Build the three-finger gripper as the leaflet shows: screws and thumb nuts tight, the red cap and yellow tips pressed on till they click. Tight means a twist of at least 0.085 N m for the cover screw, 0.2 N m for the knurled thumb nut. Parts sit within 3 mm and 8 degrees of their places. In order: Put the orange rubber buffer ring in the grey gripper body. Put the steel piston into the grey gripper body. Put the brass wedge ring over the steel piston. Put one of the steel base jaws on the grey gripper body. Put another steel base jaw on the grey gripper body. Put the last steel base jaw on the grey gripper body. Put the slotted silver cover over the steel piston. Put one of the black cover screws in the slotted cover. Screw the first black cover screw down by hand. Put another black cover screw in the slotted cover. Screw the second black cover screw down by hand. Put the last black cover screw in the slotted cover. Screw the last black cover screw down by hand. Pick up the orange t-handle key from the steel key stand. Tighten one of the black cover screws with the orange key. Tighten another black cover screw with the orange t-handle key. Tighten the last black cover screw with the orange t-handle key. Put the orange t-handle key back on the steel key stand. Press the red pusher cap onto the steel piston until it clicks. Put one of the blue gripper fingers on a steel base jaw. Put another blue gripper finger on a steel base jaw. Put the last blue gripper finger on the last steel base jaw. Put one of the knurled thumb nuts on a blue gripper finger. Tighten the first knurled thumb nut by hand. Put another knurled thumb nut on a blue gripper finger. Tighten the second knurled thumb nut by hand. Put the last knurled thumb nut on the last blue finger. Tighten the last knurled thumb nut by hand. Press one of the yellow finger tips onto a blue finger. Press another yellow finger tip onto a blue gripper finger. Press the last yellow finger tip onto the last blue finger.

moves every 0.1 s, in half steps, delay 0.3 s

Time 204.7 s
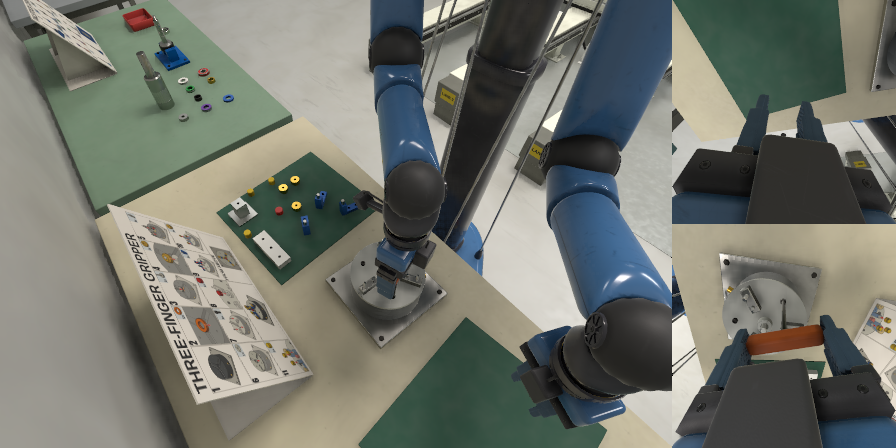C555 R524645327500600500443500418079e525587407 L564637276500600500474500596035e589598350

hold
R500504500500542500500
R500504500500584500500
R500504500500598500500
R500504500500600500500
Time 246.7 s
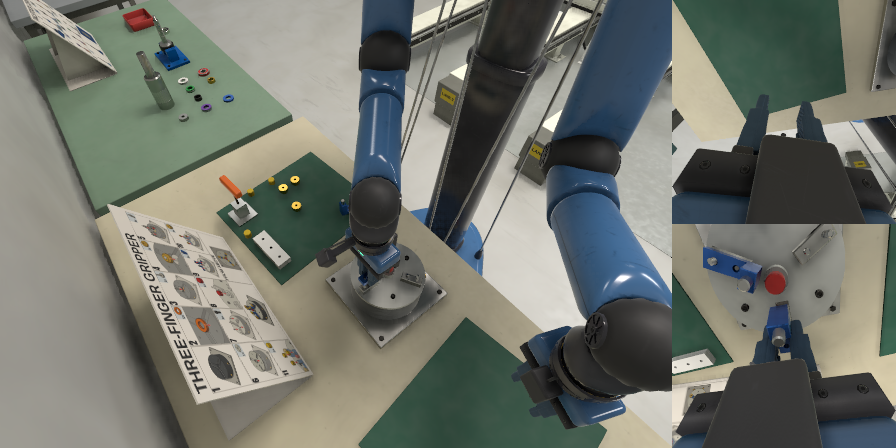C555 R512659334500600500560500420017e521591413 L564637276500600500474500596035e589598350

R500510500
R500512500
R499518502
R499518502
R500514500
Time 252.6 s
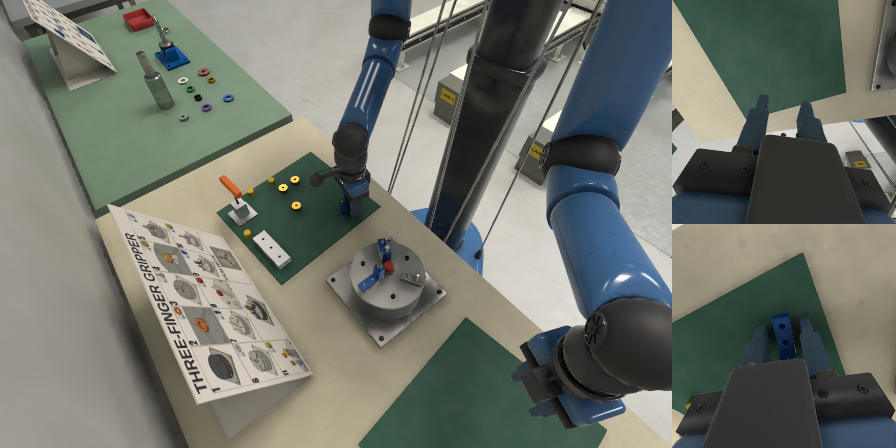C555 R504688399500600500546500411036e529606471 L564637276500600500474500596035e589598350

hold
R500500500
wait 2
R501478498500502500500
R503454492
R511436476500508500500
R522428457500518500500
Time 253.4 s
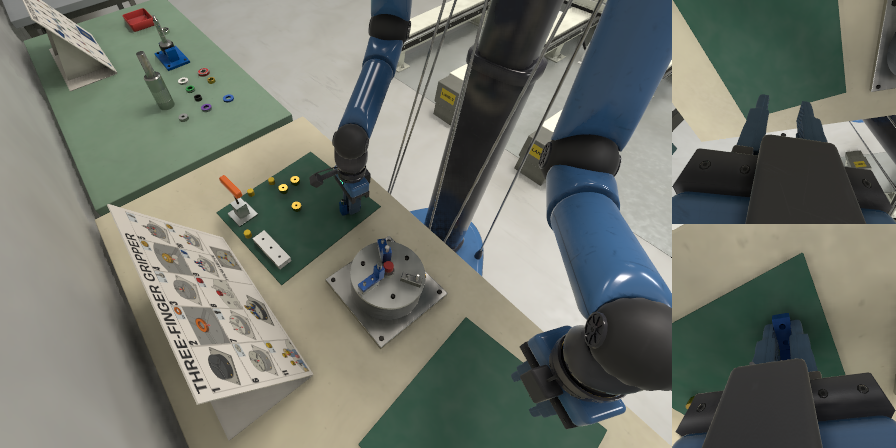C555 R504688399500600500546500411017e529606471 L564637276500600500474500596035e589598350

R529434436500526500500
R537446422501530498500
R539452414501534498500
R539452414501534498500
R539452414500532500500
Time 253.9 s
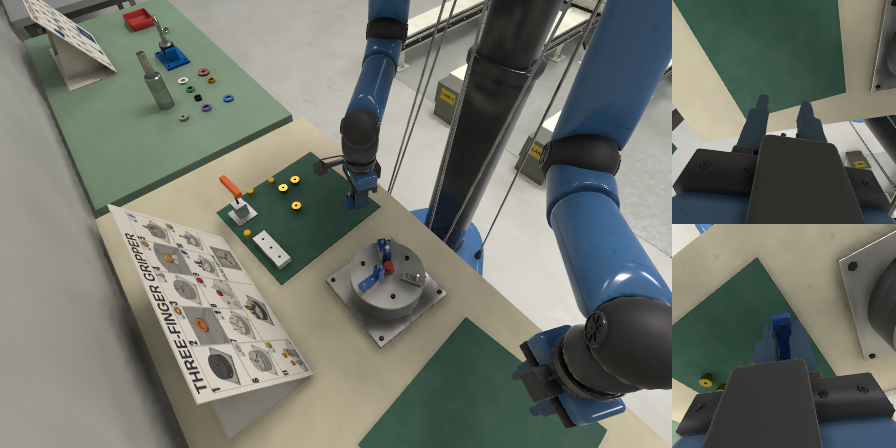C555 R510670388499600499531500405017e528606468 L564637277500600500474500596035e589598350

R539452416500534500500
R539450416500534500500
R540450417501534498500
R541452415499534497500
R539456416498532499500
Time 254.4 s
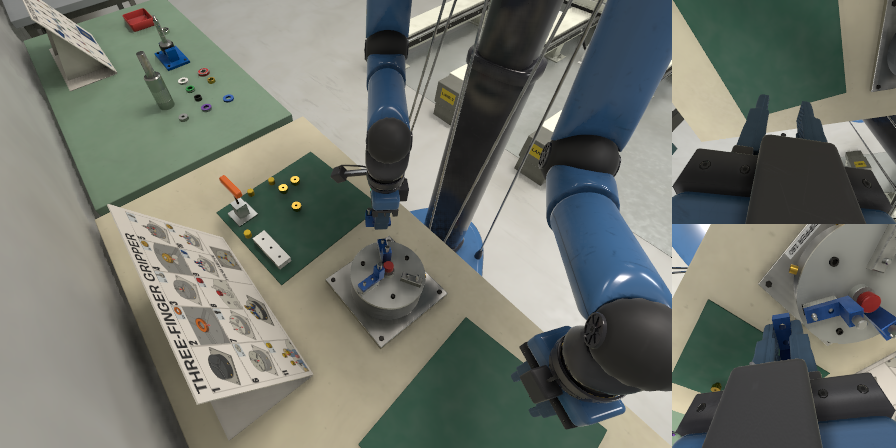C555 R520657364500600500499500400017e525605446 L564637276500600500474500596035e589598350

R535474419500530500500
R535500427500528500500
R523530453498520499500
R509552480498508499500
R502548494498502499500
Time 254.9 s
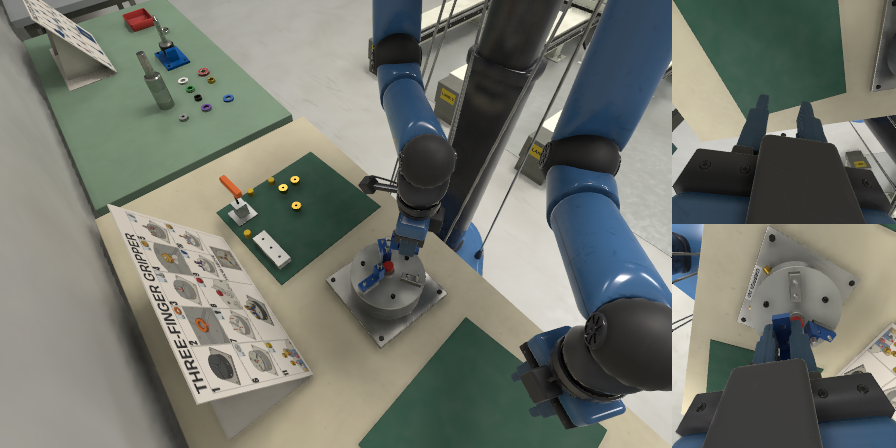C555 R532648339500600501466501406017e528595418 L564637276500600500474500596035e589598350

R499530502
R499516502
R499510502
hold
R500502500
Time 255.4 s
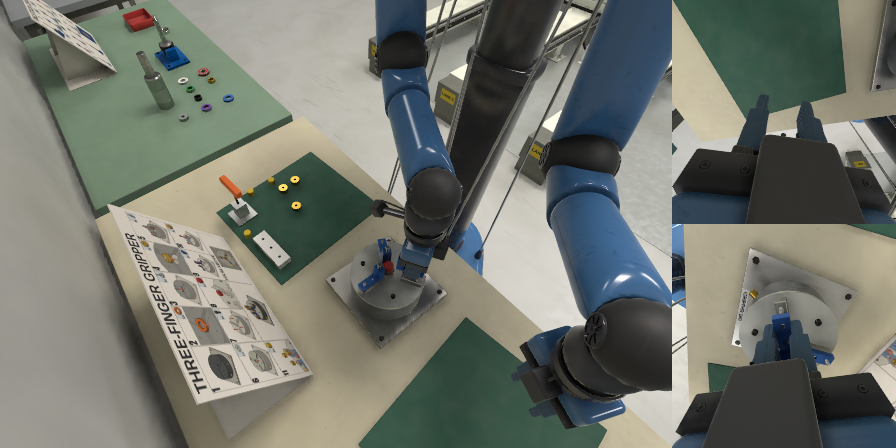C555 R533658336501600500462500408017e529593416 L564637276500600500474500596035e589598350

hold
hold
hold
R499506502
R499514502
R499516502
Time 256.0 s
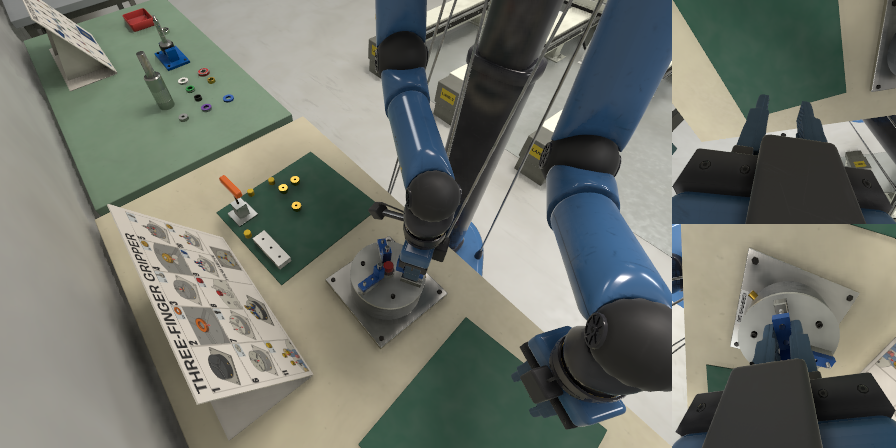C555 R533659336500600500462500408017e529593416 L564637276500600500474500596035e589598350

R500512500499500502500
R499514502
R499516502
R500516500
R500516500
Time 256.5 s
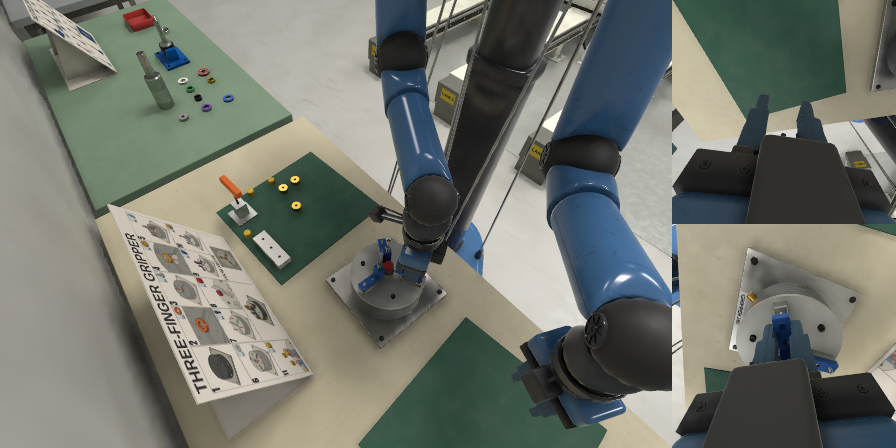C555 R533662336500600500462500408017e529593416 L564637276500600500474500596035e589598350

hold
hold
hold
R500500500500500500514
R500500500500500500510
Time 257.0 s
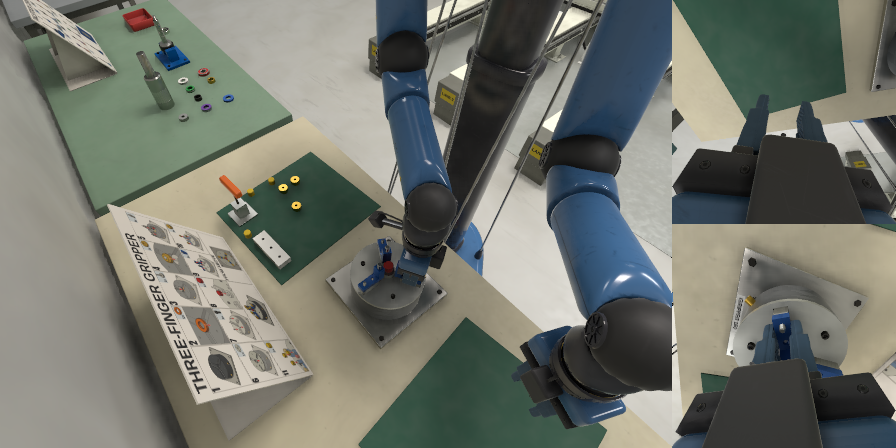C555 R533666336500600500462500408017e529593415 L564637276500600500474500596035e589598350

hold
hold
R500486500
R499464502
R499440504
R495420507500498500500
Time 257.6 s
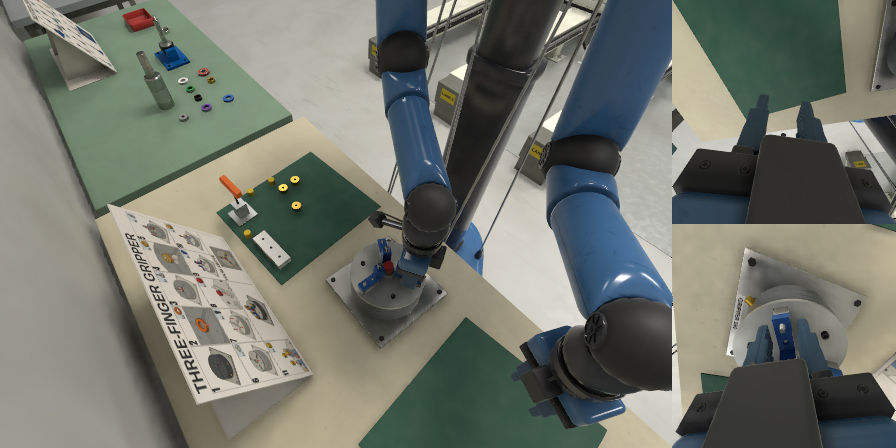C555 R533666336500600500462500408027e529593415 L564637276500600500474500596035e589598350

R477426522500494500500
R452454544502490501500
R437486562503486499517
R431514569501484498500
R428528570500484500500
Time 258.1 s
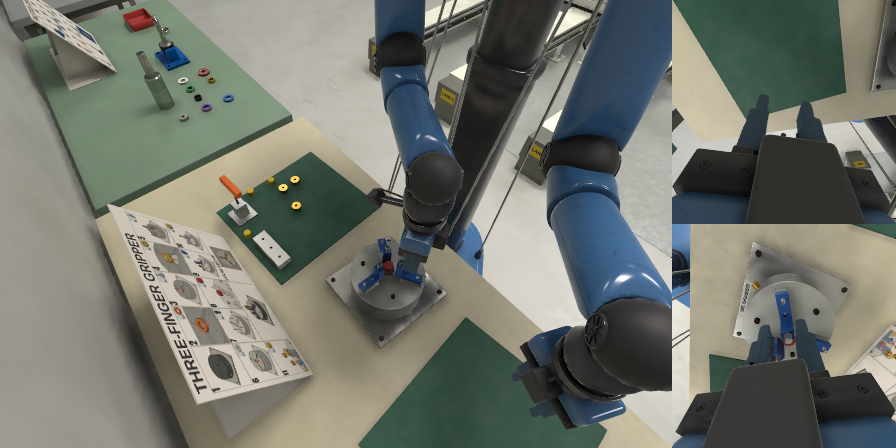C555 R531650338500600499464499407027e528595419 L564637276500600500474500596035e589598350

R429530568501484503500
R429530568501484503500
R431530569502484501500
R431530569500484500500
R429530568500484500500
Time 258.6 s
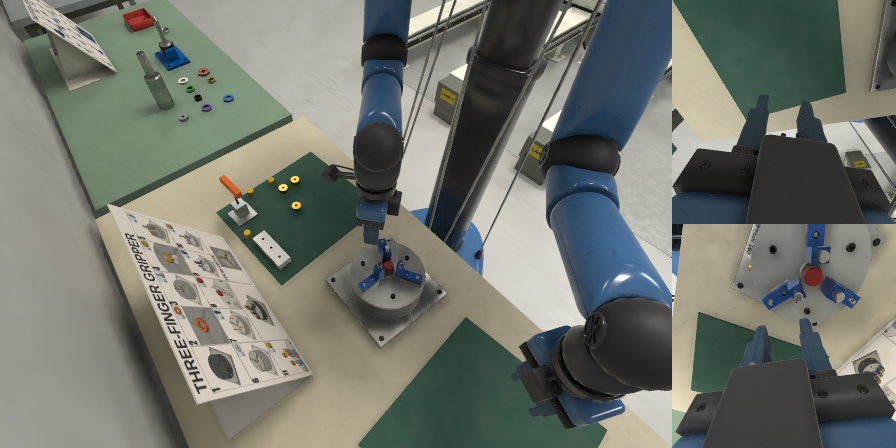C555 R510653358500600500479500402044e522603439 L564637276500600500474500596035e589598350

R429530568502484501500
R429530568501484503500
R430528566499484502500
R431528567499484502500
R431530567499484502500
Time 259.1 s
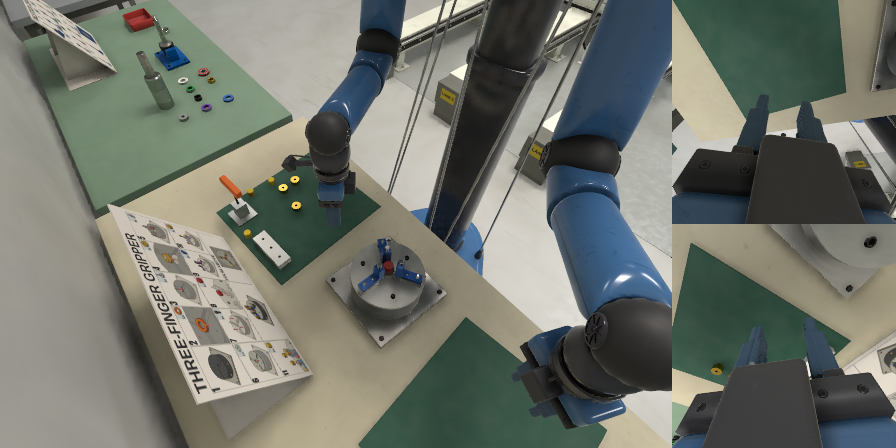C555 R493661375501600500493500400044e521605450 L564637276500600500474500596035e589598350

R431530569502484501500
R439534557502486501500
R456542539501490503500
R475540523501494503500
R490530509
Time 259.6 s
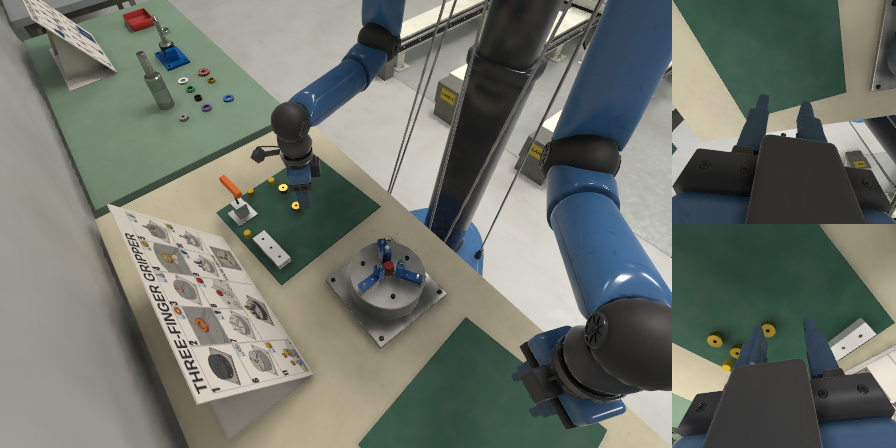C555 R473669394501600500509500400044e522606457 L564637276500600500474500596035e589598350

R497518501
R500510500
hold
R500502500
hold
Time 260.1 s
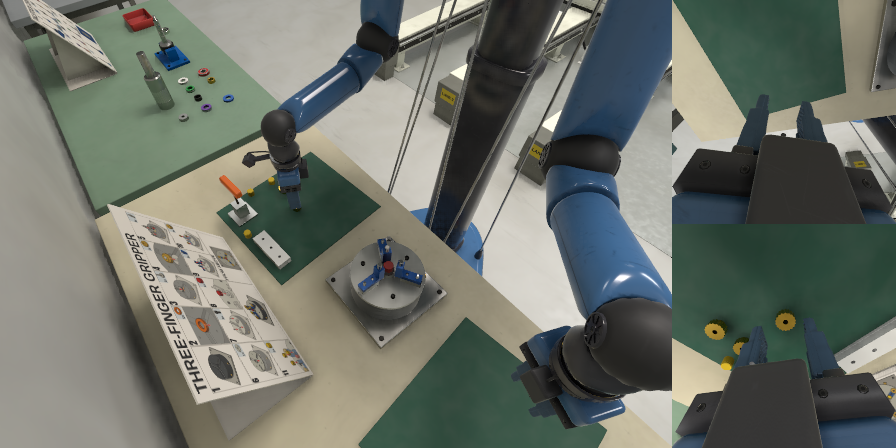C555 R467678400500600500514500401044e521606457 L564637276500600500474500596035e589598350

hold
hold
R501518498498500499500
R503534497
R503526499
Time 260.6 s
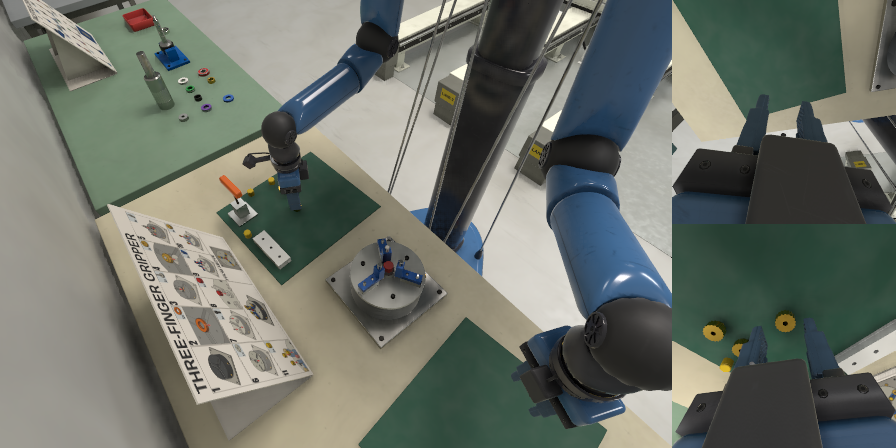C555 R467679400500600500514500401044e521606457 L564637276500600500474500596035e589598350

R500514500
R500508500
hold
hold
R500500500500500500471
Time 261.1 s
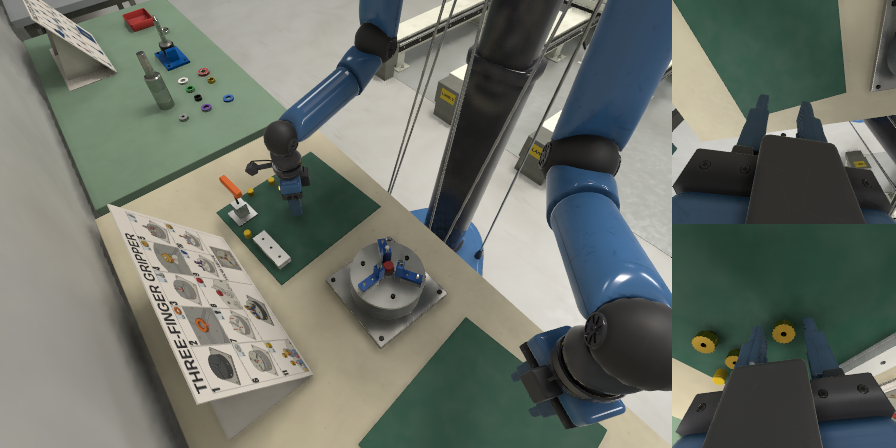C555 R467685400500600500514500401044e520606456 L564637276500600500474500596035e589598350

hold
hold
hold
hold
hold
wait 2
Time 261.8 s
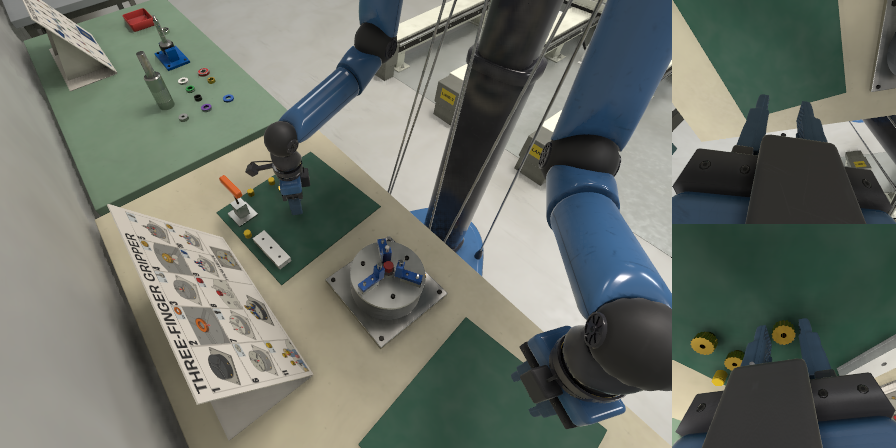C555 R467685400500600500514500401025e520606456 L564637276500600500474500596035e589598350

R505478498500498500500
R511456493500494500500
R529452479500482500500
R548456462500472500500
R557460453501466498500
R561464449501462498500
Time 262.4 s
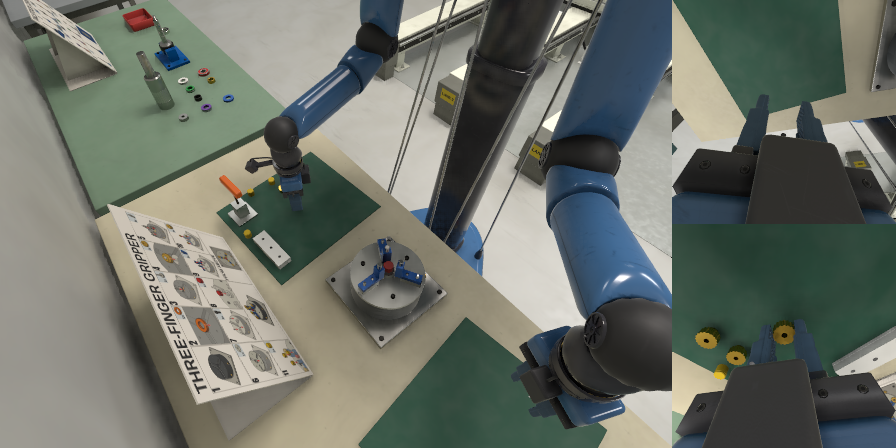C555 R468680399500600500516500401024e521606457 L564637276500600500474500596035e589598350

R561464448498462499500
R561464449498462499500
R561464449501462498500
R562464450501462498500
R562462450500462500500
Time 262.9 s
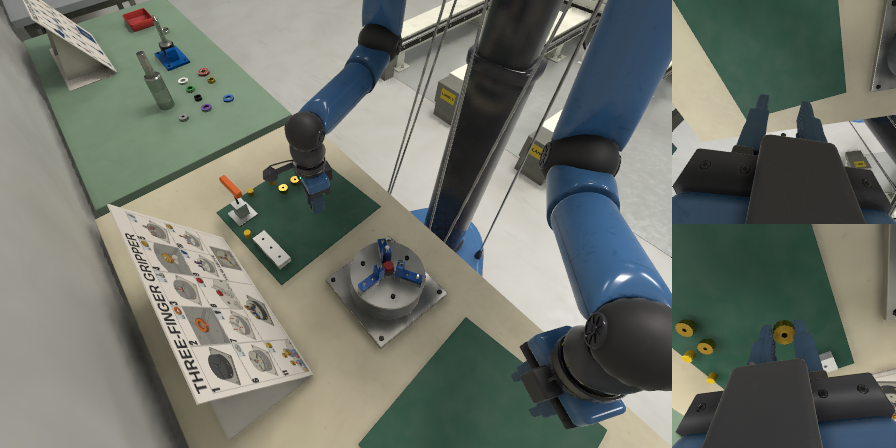C555 R483670386500600500547500412024e523606456 L564637276500600500474500596035e589598350

R561462449498464499500
R560464451499464497500
R561464449501462498500
R562464450500462500500
R559468453500464500500
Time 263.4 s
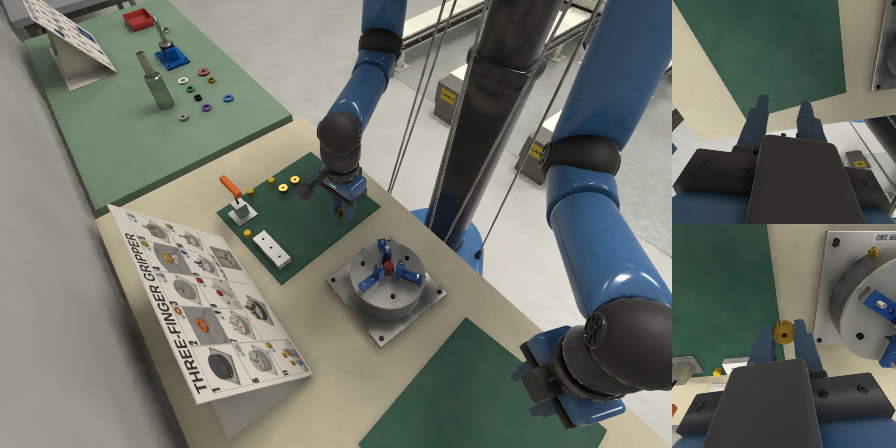C555 R501659373500600500575500434024e523605449 L564637276500600500474500596035e589598350

R553482459501468498500
R542498466501474498500
R524514481498486499500
R508522494
R500516500
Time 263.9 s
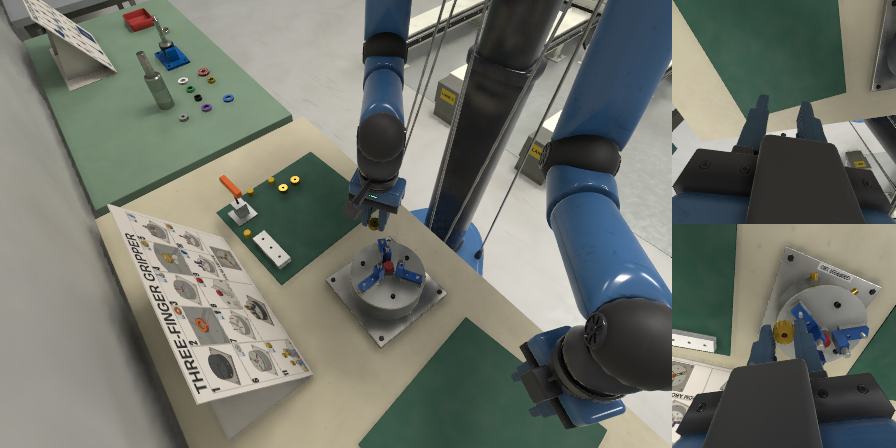C555 R518651358500600501594500466024e525602436 L564637276500600500474500596035e589598350

R499508502500500500500
R500504500
hold
R500500500
hold
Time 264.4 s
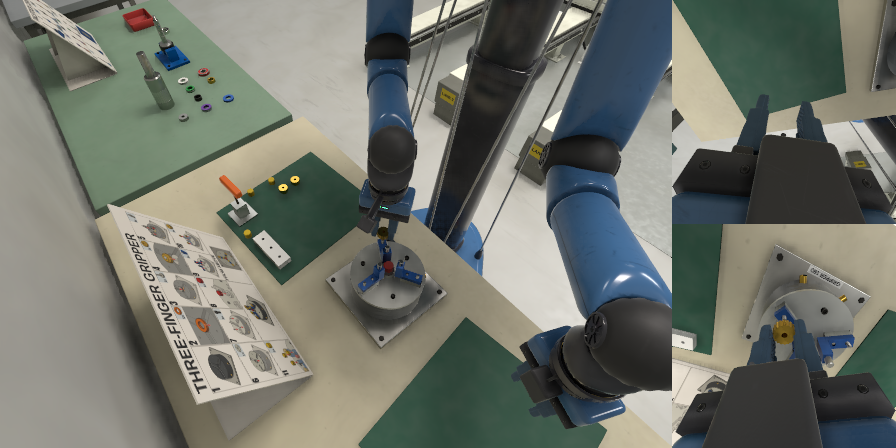C555 R520655357500600500595500470024e525602436 L564637276500600500474500596035e589598350

hold
hold
R500508500
R500516500
R500514500
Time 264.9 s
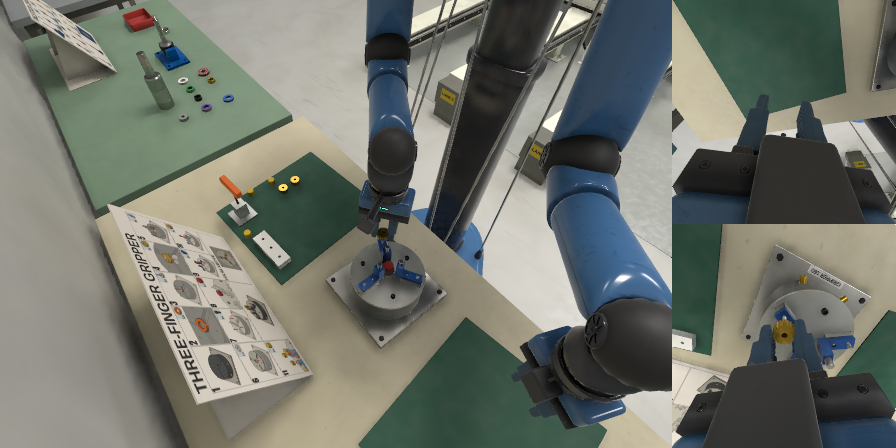C555 R520656357500600500595500470024e525602436 L564637276500600500474500596035e589598350

R500510500
R500508500
R499508502
R500504500
hold
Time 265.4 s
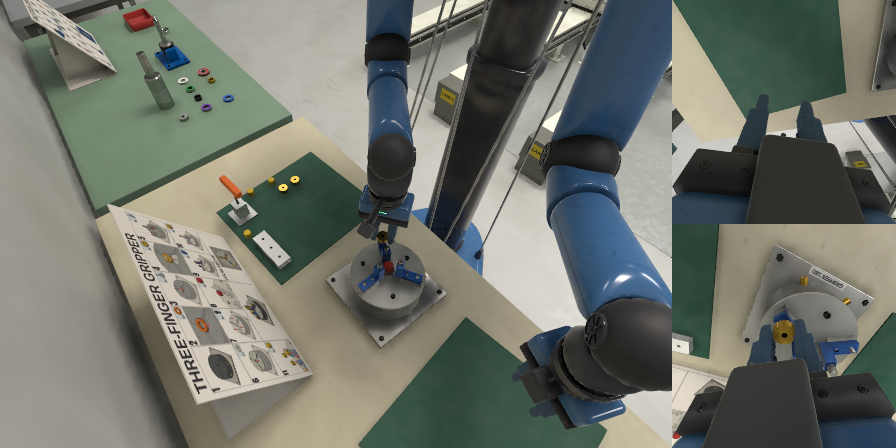C555 R520659357500600500595500470024e525602436 L564637276500600500474500596035e589598350

hold
R498500499500546500500
R498500499500592500500
R500500500500606500500
R500500500502606501500
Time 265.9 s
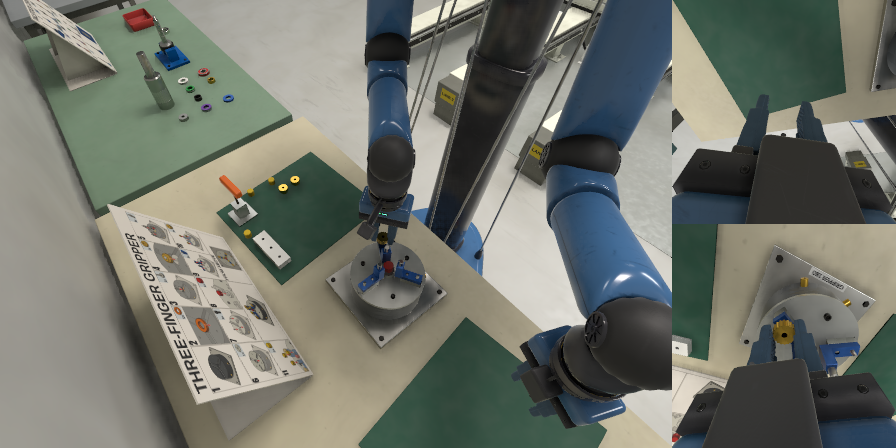C555 R520660357501600500594499465024e525602436 L564637276500600500474500596035e589598350

R500500500502608501500
R500500500502608501500
R500500500500608500500
R500500500500608500500
R500500500500610500500
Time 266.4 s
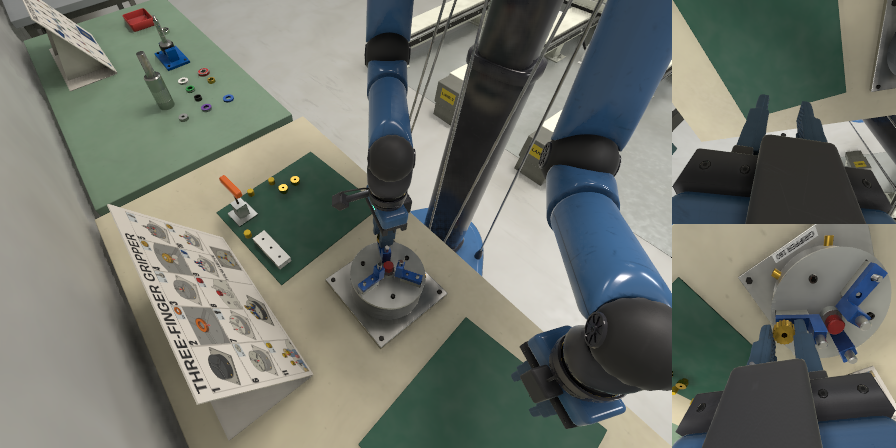C555 R520660357500600499510499400024e525602437 L564637276500600500474500596035e589598350

R500500500502608501500
R500500500503608499500
R500500500501608498500
R500500500500608500500
R500500500500608500500
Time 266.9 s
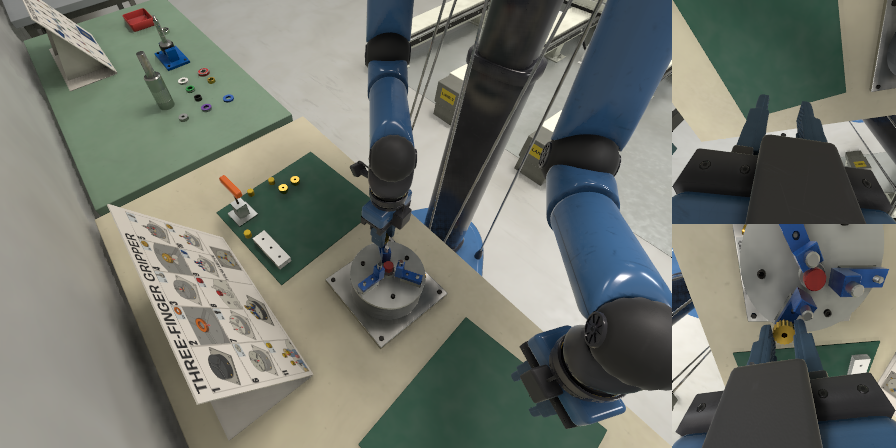C555 R520660357499600500425499433024e525602437 L564637276500600500474500596035e589598350

R500500500500608500500
R498500499500608500500
R498500499500608500500
R500500500500608500500
R500500500499608502500
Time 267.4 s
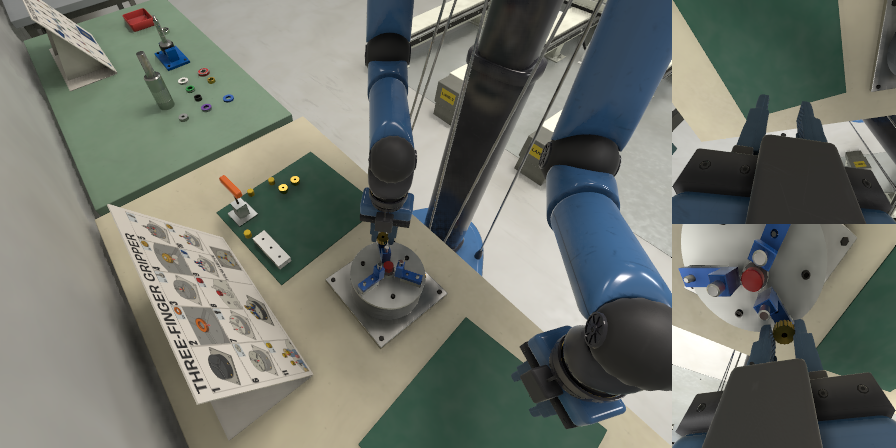C555 R520660357500600501405500530024e525602436 L564637276500600500474500596035e589598350

R500500500499608502500
R500498500500610500500
R500498500498608499500
R500498500500608500500
R498498499500608500500
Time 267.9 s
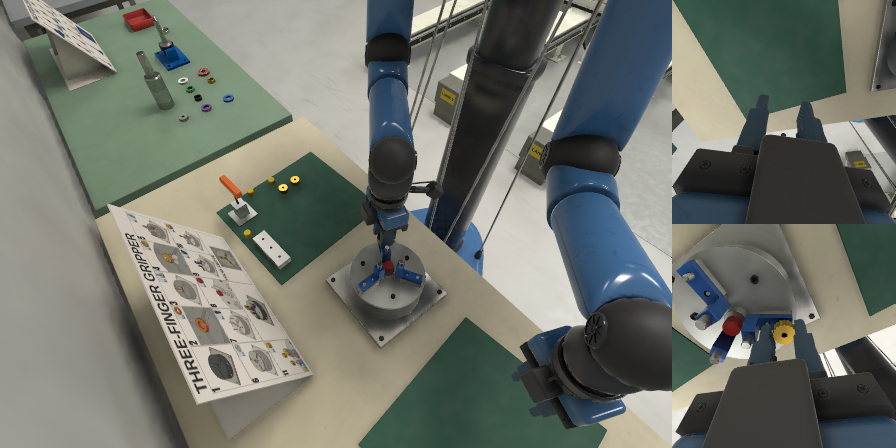C555 R520660357500600501489499599024e525602436 L564637276500600500474500596035e589598350

R498498499499608502500
R500498500499608502500
R500498500499608502500
R500498500500600500500
R500498500498562499500
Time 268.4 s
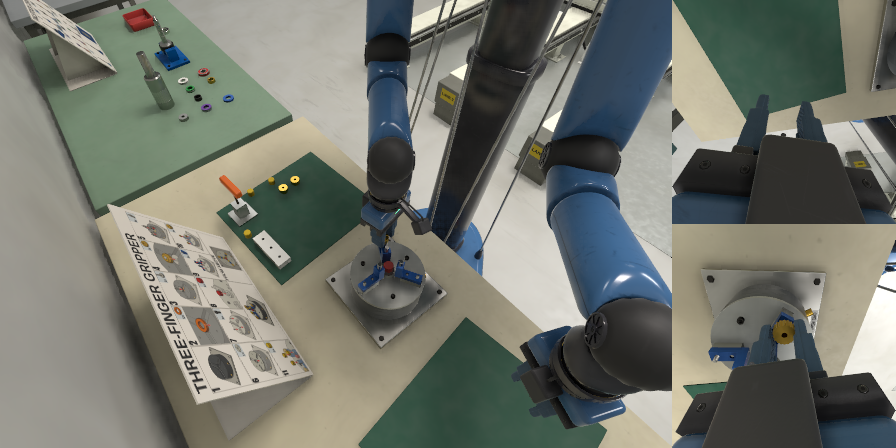C555 R520660357501600501573499568024e525602436 L564637276500600500474500596035e589598350

R500498500497522501500
hold
R500498500500500500500
R500498500500500500515
R499498502500500500506
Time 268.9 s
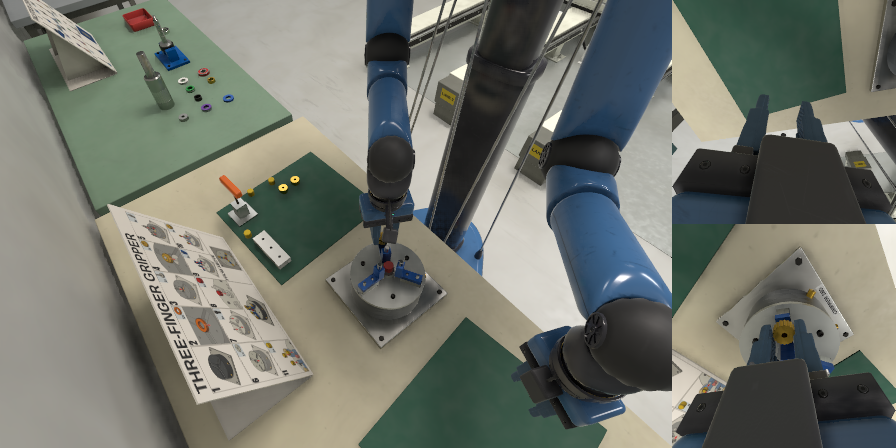C555 R520660357501600500599499516024e525602437 L564637276500600500474500596035e589598350

hold
hold
R500500500
hold
R500500500500492500500
R500500500500454500500
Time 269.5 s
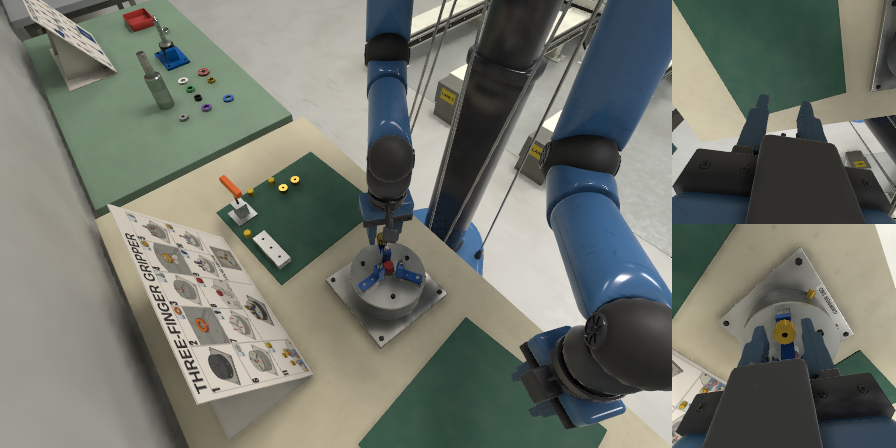C555 R520660357501600500599499516035e525602437 L564637276500600500474500596035e589598350

R500500500500412500500
R500500500500394500500
R499500502500392500500
R499498502500392500500
R500498500500392500500
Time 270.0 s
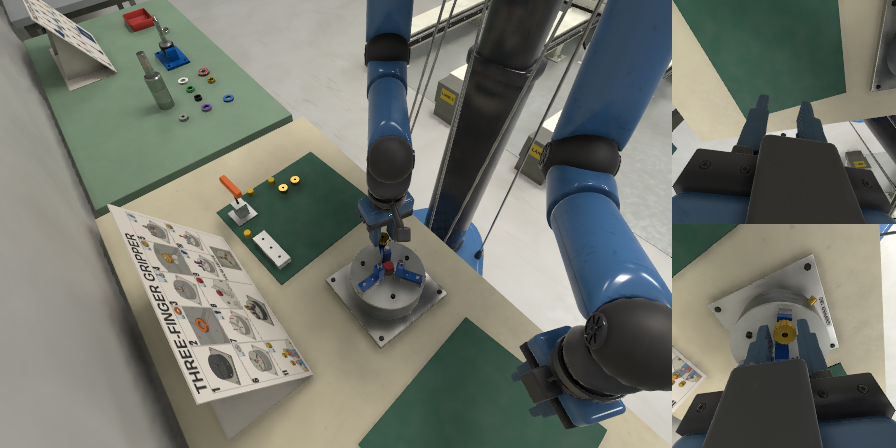C555 R520660357501600500587499549030e525602436 L564637276500600500474500596035e589598350

R502500501500392500500
R502500501500392500500
R500500500500392500500
R500500500498392499500
R500500500500392500500
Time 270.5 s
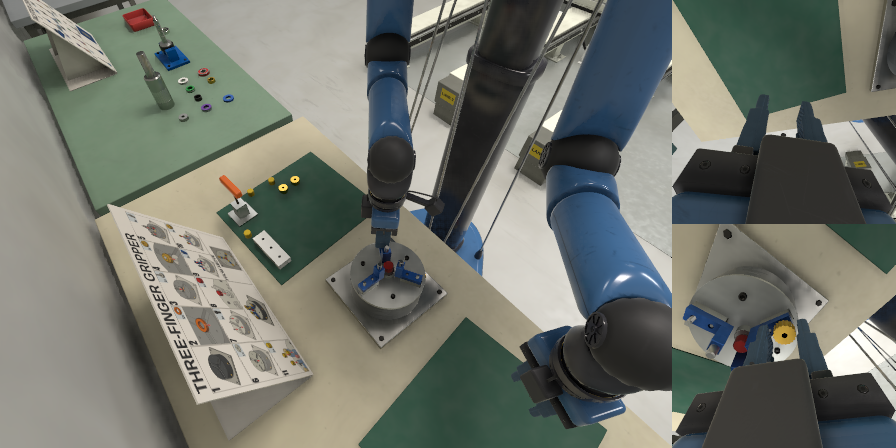C555 R520660357500600501502499600030e525602436 L564637276500600500474500596035e589598350

R500498500500392500500
R500498500500392500500
R500500500500390500500
R500500500500390500500
R500500500500392500500
